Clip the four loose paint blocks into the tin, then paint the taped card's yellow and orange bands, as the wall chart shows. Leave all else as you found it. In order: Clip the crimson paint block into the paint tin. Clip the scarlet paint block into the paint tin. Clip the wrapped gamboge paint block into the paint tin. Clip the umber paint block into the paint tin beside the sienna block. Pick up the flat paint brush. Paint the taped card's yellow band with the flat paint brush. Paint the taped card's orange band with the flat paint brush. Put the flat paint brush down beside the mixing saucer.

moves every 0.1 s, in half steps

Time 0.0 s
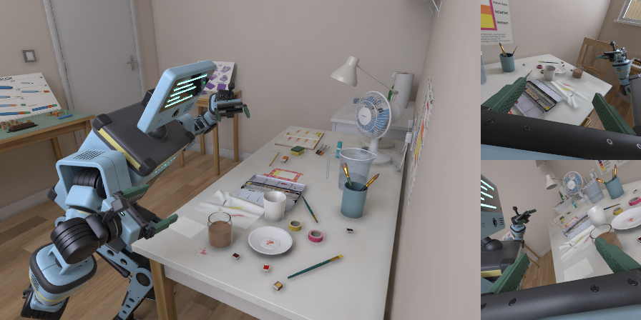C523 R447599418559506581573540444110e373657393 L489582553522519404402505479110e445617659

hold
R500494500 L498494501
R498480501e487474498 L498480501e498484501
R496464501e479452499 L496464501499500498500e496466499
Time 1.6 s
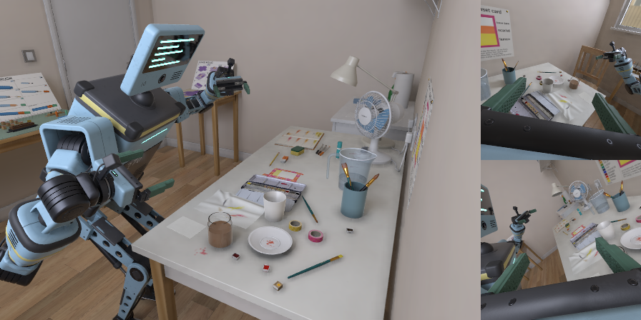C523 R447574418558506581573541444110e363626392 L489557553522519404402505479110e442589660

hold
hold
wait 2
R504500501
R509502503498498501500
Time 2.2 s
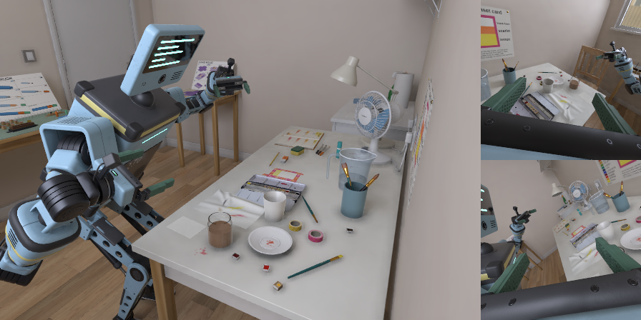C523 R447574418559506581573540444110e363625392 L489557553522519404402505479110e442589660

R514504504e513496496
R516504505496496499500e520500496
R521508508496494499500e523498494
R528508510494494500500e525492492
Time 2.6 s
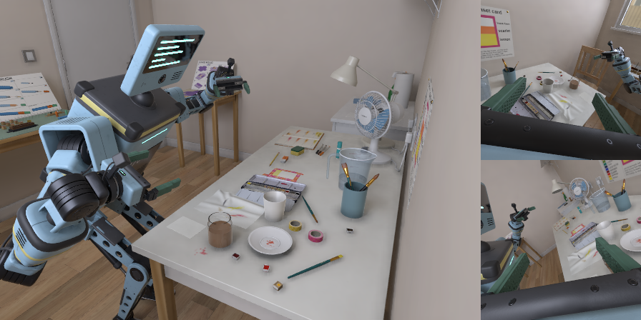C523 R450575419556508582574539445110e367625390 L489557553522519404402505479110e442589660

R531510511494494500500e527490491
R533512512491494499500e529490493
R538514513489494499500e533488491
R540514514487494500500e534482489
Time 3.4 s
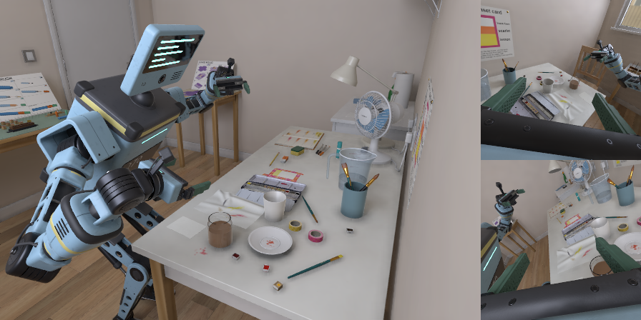C523 R467582425547524585580530448110e382618386 L489557553522519404402505479110e442588660

R542526514482494502500e530468488
R540528508480494502500e530464488
R540530506478496503500e530464490
R537530503476496504500e529462491
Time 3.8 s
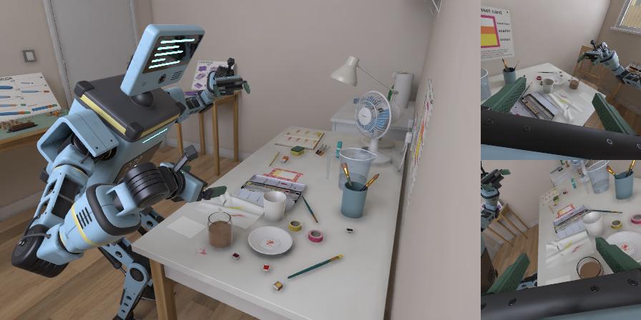C523 R476588427542537583582524448110e389610384 L489557553522519404402505479110e442588660

R535530497476496504500e522462491 L500500500
R530532490476498504500e520460491
R527534485476498504500e517462493
R525532479476498504500e515462493
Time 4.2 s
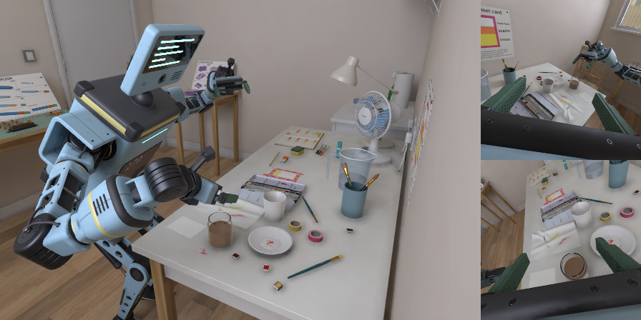C523 R483595426539553576583517446110e394602382 L489557553522519404402505479110e442588660

R522530476476500504500e513462494
R519528473476500504500e509464495
R515528468476500504500e507466496
R512526467478502503500e503468495
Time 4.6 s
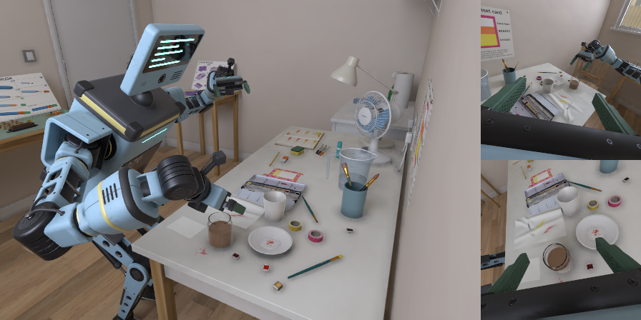C523 R487602420536567565583509444110e396595381 L489557553522519404402505479110e442588660

R510522465480502504500e501470496
R505518465480502504500e503472497
R503516465482502504500e501476497
R502516468484502503500e499480498
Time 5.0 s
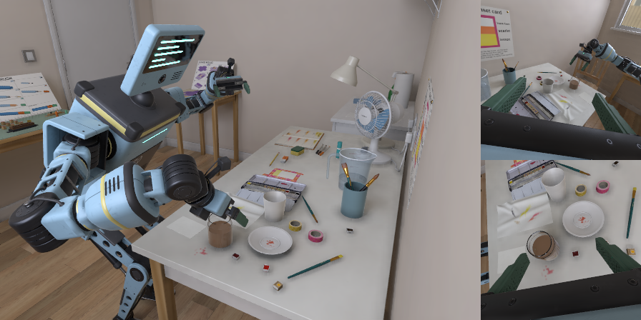C523 R489605413535575556582504442110e396589380 L489557553522519404402505479110e442588660

R501512470489502504500e499482498
R500510475490502503500e497486499
R500508481490502503500e502488499
R499504485e502488499
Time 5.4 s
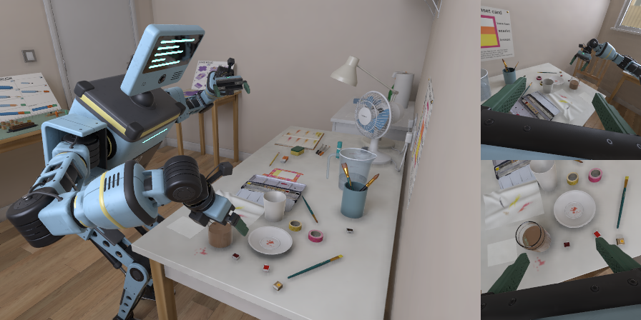C523 R489608407534581548581501441110e396586380 L489557553522519404402505479110e442588660

R499502492496500501500
R501502496
hold
R500500500
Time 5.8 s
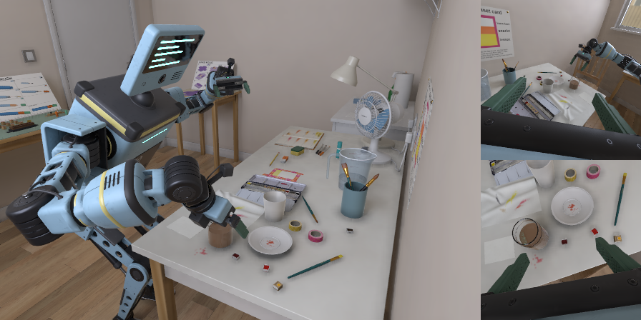C523 R489609406534582546581500441110e396585380 L489557553522519404402505479110e442588660

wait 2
R501506502
R503518503500500500460
R506540506499500498460
R511562513499502498460
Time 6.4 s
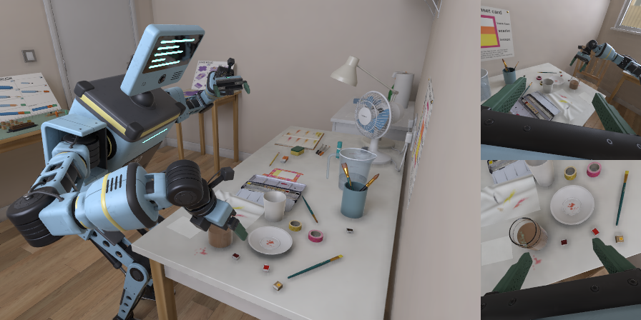C523 R489611406534582546581500441100e396586380 L489557553522519404402505479110e442588660

R511574513500502500460
R509578514500502500460
R508566510500500500466
R504544505
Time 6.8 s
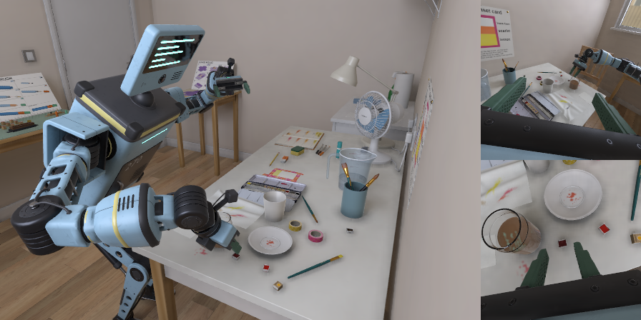C523 R492628409534582546580500440036e396592381 L489557553522519404402505479110e442588660

R500522500
hold
R500502500
hold
hold
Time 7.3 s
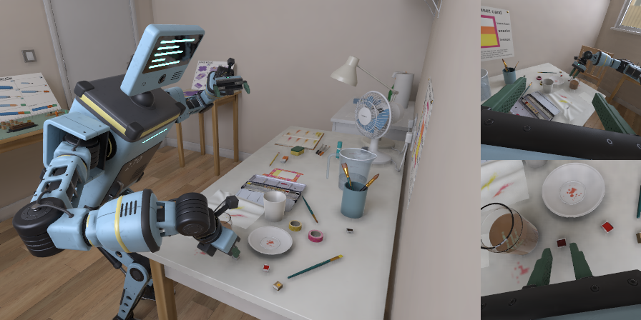C523 R492631409534582546580500440030e396593381 L489557553522519404402505479110e442588660

R504504505
R511510513
R517520520500502500500
R519530521
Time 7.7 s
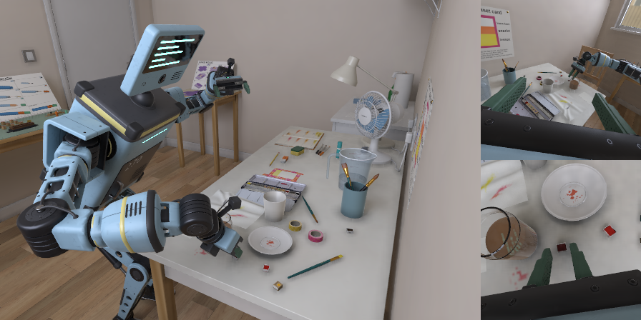C523 R494634412535582546580500440030e398594381 L489557553522519404402505479110e442588660

R514530518
R507524508
R501514502
hold
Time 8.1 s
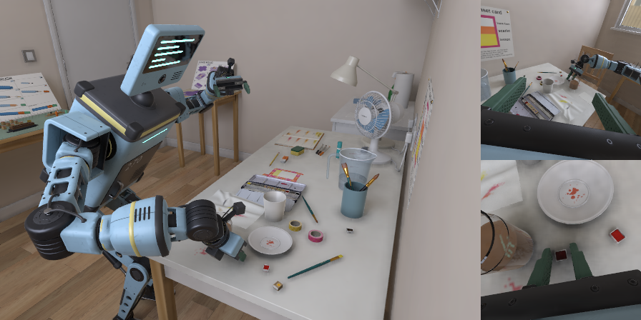C523 R496639414535582546580500440030e400596382 L489557553522519404402505479110e442588660

hold
R500502500500500500497
R500496500
R500490500
